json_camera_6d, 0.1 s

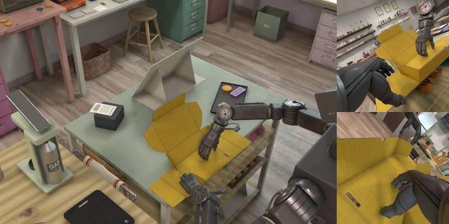R 190 189 1706, -4 75 66, -61 51 -61, 60, tips 13 3 105, 17 75 106, 3 76 105, -10 76 102, -23 78 91. L 96 295 1480, 0 41 91, 49 79 -36, 60, tips 13 -3 104, 18 -76 105, 3 -76 105, -10 -76 102, -23 -76 91. Base. Camera 2027, 1 -78 -62
{"right": {"position": [0.190, 0.189, 1.706], "rotation": [0.790, 0.432, -0.435, -0.612, 0.507, -0.607], "gripper": 0.060, "thumb": [0.013, 0.003, 0.105], "index": [0.017, 0.075, 0.106], "middle": [0.003, 0.076, 0.105], "ring": [-0.010, 0.076, 0.102], "little": [-0.023, 0.078, 0.091]}, "left": {"position": [0.096, 0.295, 1.480], "rotation": [0.871, -0.448, 0.200, 0.490, 0.794, -0.360], "gripper": 0.060, "thumb": [0.013, -0.003, 0.104], "index": [0.018, -0.076, 0.105], "middle": [0.003, -0.076, 0.105], "ring": [-0.010, -0.076, 0.102], "little": [-0.023, -0.076, 0.091]}, "base": [0.000, 0.000, 0.000]}

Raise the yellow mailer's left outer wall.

{"right": {"position": [0.191, 0.195, 1.713], "rotation": [0.791, 0.431, -0.435, -0.612, 0.529, -0.588], "gripper": 0.057, "thumb": [0.014, 0.003, 0.105], "index": [0.018, 0.071, 0.106], "middle": [0.003, 0.076, 0.105], "ring": [-0.010, 0.076, 0.102], "little": [-0.023, 0.078, 0.091]}, "left": {"position": [0.109, 0.337, 1.487], "rotation": [0.832, -0.510, 0.217, 0.552, 0.797, -0.245], "gripper": 0.060, "thumb": [0.013, -0.003, 0.104], "index": [0.018, -0.076, 0.105], "middle": [0.003, -0.076, 0.105], "ring": [-0.010, -0.077, 0.102], "little": [-0.023, -0.077, 0.091]}, "base": [0.000, 0.000, 0.000]}
